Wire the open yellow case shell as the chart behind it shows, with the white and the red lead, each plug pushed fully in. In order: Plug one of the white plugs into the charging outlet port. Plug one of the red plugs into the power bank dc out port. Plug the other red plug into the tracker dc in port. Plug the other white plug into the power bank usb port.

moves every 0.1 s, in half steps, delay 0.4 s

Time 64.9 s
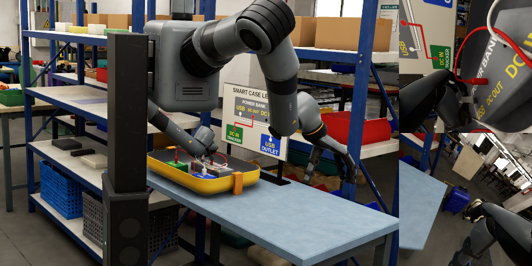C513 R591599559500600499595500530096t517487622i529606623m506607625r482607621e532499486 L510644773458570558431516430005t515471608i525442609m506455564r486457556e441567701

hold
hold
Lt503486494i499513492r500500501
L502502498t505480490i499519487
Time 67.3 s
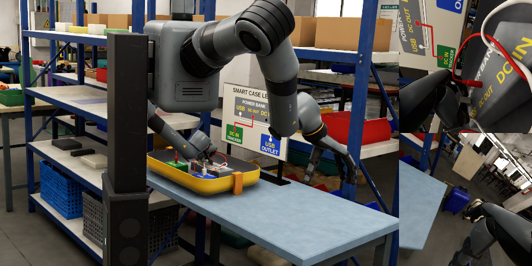C513 R591599558500600500595500530096t517487622i529606623m506607625r482607621e532500486 L510647770467573560433527431004t512469607i525442610m506455564r486457556e440567698

L492516501498506502500
L490516501498506502500
hold
hold
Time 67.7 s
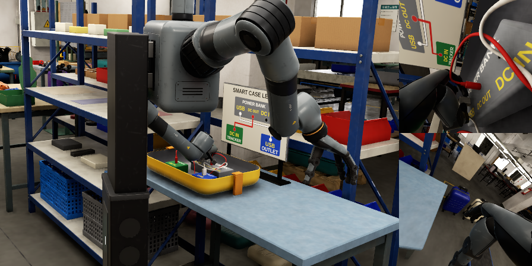C513 R591599558500600499595500530096t517487622i529606623m506607625r482607621e532500486 L510647770463573558438527426003t511468607i525442610m506455564r486457556e442570697

L496508501
L500500500t507485494i499515489m500500502r500501503
L500498500t505500498i500499496m500500506r500503506
L502492498t505508499i501487498m500502509r500501507
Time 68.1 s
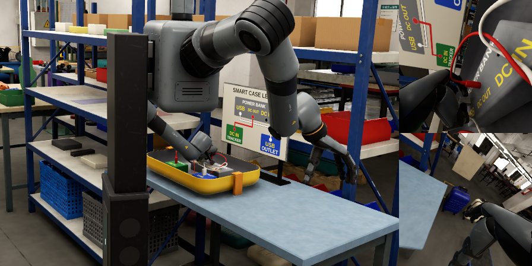C513 R591599558500600500595500530096t517487622i529606623m506607625r482607621e532500486 L510647770465573559436527428003t512468607i525442610m506455564r486457556e441569698

L505478491t503511501i501485499m500501508r500500507
L506464485t503512502i501487501m500500506r500500507
L507446475t501506501i500496501r500501504e476480503
L503432463t501501500r500501501e468474500
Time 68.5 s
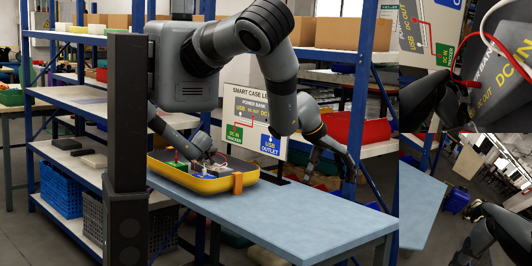C513 R591599559500600499595500530096t517487622i529606623m506607625r482607621e532500486 L510647770464573558436525428004t514469607i525441609m506456567r487459560e440569697

L498422456i500501500e463472495
L496416452e460472491
L495414446e462472491
L493416446e466474490
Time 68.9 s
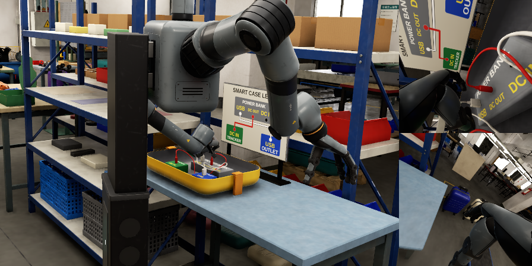C513 R591599559500600499595500530096t517487622i529606623m506607625r482607621e532500486 L512637765464573558435526428022t517480608i526427609m506456575r487460567e437566698

L492426453e472478490
L492436459e479482491
L494448469e483486494
L495462476e489490495
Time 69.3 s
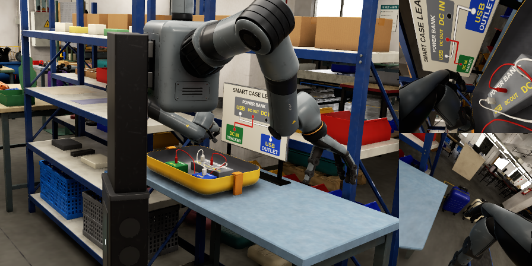C513 R591599558500600499595500530096t517487622i529606623m506607625r482607621e532500486 L511621756465573558435526428021t517479608i526428609m506456575r487460567e428560696

L498478486e496496497
hold
hold
hold
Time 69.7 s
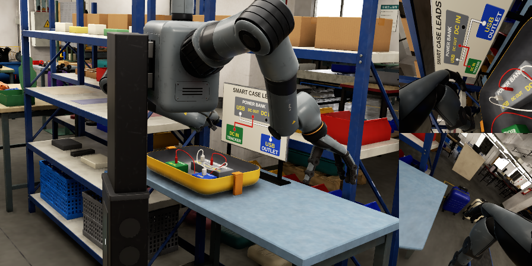C513 R591599558500600499595500530096t517487622i529606623m506607625r482607621e532500485 L509606746465573558435526428021t517479608i526428609m506456575r487460567e423555694

hold
hold
hold
hold
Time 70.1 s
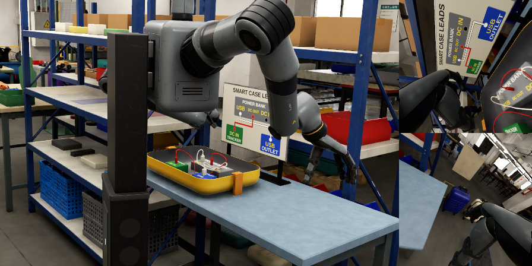C513 R591599558500600499595500530096t517487622i529606623m506607625r482607621e532500486 L509604744464573558435525428021t517479608i526428609m506456575r487460567e422555694

hold
hold
hold
hold
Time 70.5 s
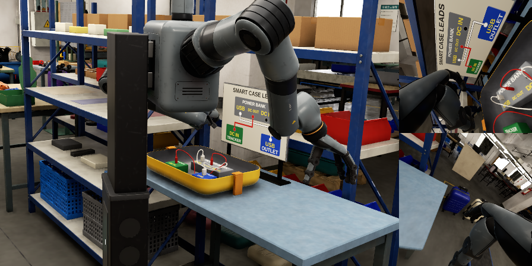C513 R591599558500600499595500530096t517487622i529606623m506607625r482607621e532500486 L509604744464573558435525428021t517479608i526428609m506456575r487460567e422555694

hold
hold
hold
hold
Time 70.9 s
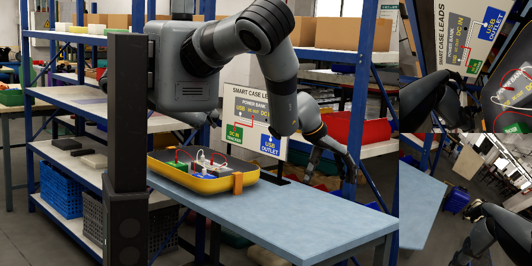C513 R591599558500600499595500530096t517487622i529606623m506607625r482607621e532500486 L509604744464573558435525428021t517479608i526428609m506456575r487460567e422555694

done
